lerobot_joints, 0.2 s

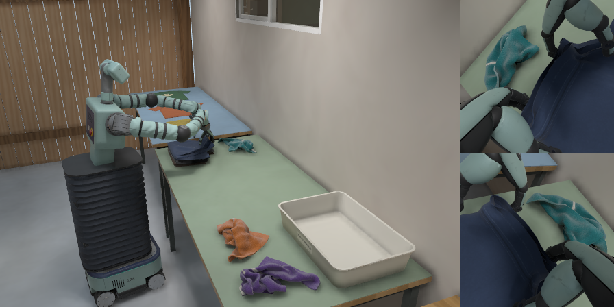R joints 76 31 -55 69 91 -95 75, 601 -67 70, -37 7 -93, 93 10 -36, 57, tips 13 4 105, 18 74 105, 4 74 105. L joints 90 31 -80 54 115 -74 36, 621 59 68, -38 4 -93, -82 46 35, 58, tips 13 -4 104, 17 -75 105, 3 -74 105. Torso joints 215. Base. Camera -311 -2133 939, 43 82 -38, 88 -48 -3
{"right_j1.pos": 76.5, "right_j2.pos": 31.0, "right_j3.pos": -55.1, "right_j4.pos": 69.3, "right_j5.pos": 91.1, "right_j6.pos": -95.0, "right_j7.pos": 74.9, "right_grip.pos": 71, "right_thumb_x.pos": 12.6, "right_thumb_y.pos": 4.3, "right_thumb_z.pos": 104.6, "right_index_x.pos": 17.5, "right_index_y.pos": 74.4, "right_index_z.pos": 105.4, "right_middle_x.pos": 3.6, "right_middle_y.pos": 74.4, "right_middle_z.pos": 105.3, "left_j1.pos": 90.1, "left_j2.pos": 30.5, "left_j3.pos": -79.7, "left_j4.pos": 54.0, "left_j5.pos": 114.8, "left_j6.pos": -73.5, "left_j7.pos": 35.9, "left_grip.pos": 72, "left_thumb_x.pos": 13.0, "left_thumb_y.pos": -4.1, "left_thumb_z.pos": 104.1, "left_index_x.pos": 17.5, "left_index_y.pos": -74.5, "left_index_z.pos": 105.3, "left_middle_x.pos": 3.4, "left_middle_y.pos": -74.5, "left_middle_z.pos": 105.2, "t1.pos": 215.4, "forward.pos": 0.0, "left.pos": 0.0, "turn_left.pos": 0.0}

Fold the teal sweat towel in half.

{"right_j1.pos": 76.2, "right_j2.pos": 31.1, "right_j3.pos": -55.0, "right_j4.pos": 69.3, "right_j5.pos": 89.0, "right_j6.pos": -93.6, "right_j7.pos": 74.2, "right_grip.pos": 71, "right_thumb_x.pos": 12.4, "right_thumb_y.pos": 4.5, "right_thumb_z.pos": 104.6, "right_index_x.pos": 17.8, "right_index_y.pos": 74.6, "right_index_z.pos": 105.4, "right_middle_x.pos": 3.6, "right_middle_y.pos": 75.2, "right_middle_z.pos": 105.2, "left_j1.pos": 90.0, "left_j2.pos": 30.4, "left_j3.pos": -79.7, "left_j4.pos": 54.0, "left_j5.pos": 112.9, "left_j6.pos": -71.5, "left_j7.pos": 35.5, "left_grip.pos": 72, "left_thumb_x.pos": 13.0, "left_thumb_y.pos": -4.1, "left_thumb_z.pos": 104.1, "left_index_x.pos": 17.4, "left_index_y.pos": -75.0, "left_index_z.pos": 105.2, "left_middle_x.pos": 3.4, "left_middle_y.pos": -75.0, "left_middle_z.pos": 105.0, "t1.pos": 215.4, "forward.pos": 0.0, "left.pos": 0.0, "turn_left.pos": 0.0}
